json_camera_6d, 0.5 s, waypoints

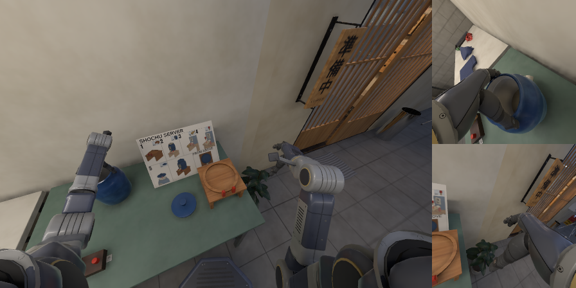R 233 63 573, -17 40 90, 35 -83 43, 96, tips 15 -12 123, 24 105 124, 6 106 125, -10 40 67, -22 39 60. L -558 143 697, 1 71 70, 99 -12 11, 96, tips 16 14 121, 22 -114 120, 4 -113 123, -12 -112 119, -28 -105 101. Base. Camera 787, 0 -69 -72
{"right": {"position": [0.233, 0.063, 0.573], "rotation": [-0.921, -0.388, -0.003, 0.349, -0.832, 0.432], "gripper": 0.096, "thumb": [0.015, -0.012, 0.123], "index": [0.024, 0.105, 0.124], "middle": [0.006, 0.106, 0.125], "ring": [-0.010, 0.040, 0.067], "little": [-0.022, 0.039, 0.060]}, "left": {"position": [-0.558, 0.143, 0.697], "rotation": [-0.163, -0.690, 0.705, 0.987, -0.122, 0.109], "gripper": 0.096, "thumb": [0.016, 0.014, 0.121], "index": [0.022, -0.114, 0.120], "middle": [0.004, -0.113, 0.123], "ring": [-0.012, -0.112, 0.119], "little": [-0.028, -0.105, 0.101]}, "base": [0.000, 0.000, 0.000]}

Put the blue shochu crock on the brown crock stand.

{"right": {"position": [0.233, 0.063, 0.573], "rotation": [-0.921, -0.389, -0.003, 0.350, -0.832, 0.431], "gripper": 0.096, "thumb": [0.015, -0.012, 0.123], "index": [0.023, 0.106, 0.124], "middle": [0.006, 0.106, 0.125], "ring": [-0.010, 0.040, 0.066], "little": [-0.022, 0.039, 0.060]}, "left": {"position": [-0.560, 0.130, 0.682], "rotation": [-0.169, -0.686, 0.707, 0.986, -0.123, 0.116], "gripper": 0.096, "thumb": [0.016, -0.022, 0.124], "index": [0.021, -0.089, 0.127], "middle": [0.004, -0.098, 0.125], "ring": [-0.012, -0.105, 0.121], "little": [-0.028, -0.105, 0.102]}, "base": [0.000, 0.000, 0.000]}
